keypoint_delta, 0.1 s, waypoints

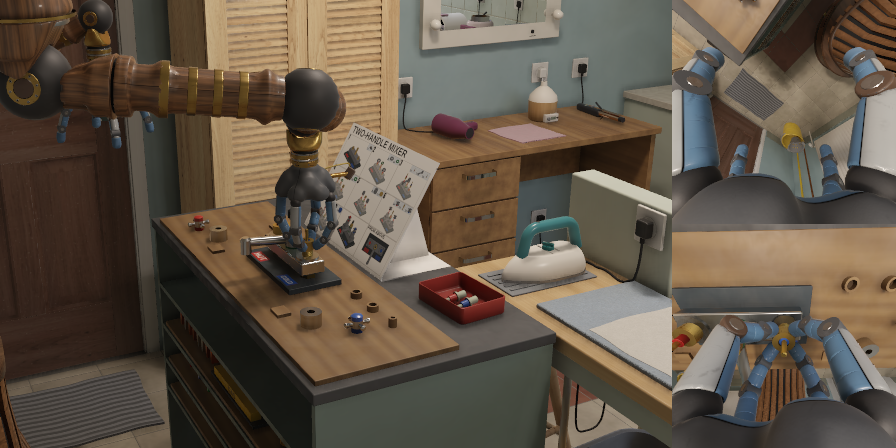R -71 771 1972, 0 100 0, -33 0 -94, 28, tips 0 -24 178, 24 -1 179, 0 23 178, -23 0 178. L -577 601 2294, 0 100 0, 43 0 -90, 195, tips 0 110 179, 110 0 179, 0 -110 179, -110 0 179. Base. Camera 884, 0 35 94, 100 1 0

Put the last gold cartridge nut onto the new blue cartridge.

R499500499496500486506500515t500511494i480499489m501485492r518500490 L500500499500500501500499501 B499499500
